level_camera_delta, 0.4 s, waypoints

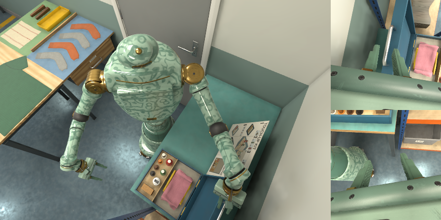R -439 1120 139, 59 79 -17, -27 -1 -96, 60. L 195 891 -32, -11 81 -57, -81 26 52, 28. Base. Camera 1288, -5 90 44, 100 6 0

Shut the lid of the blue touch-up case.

R500500500 L493535475500500500500 B500500500
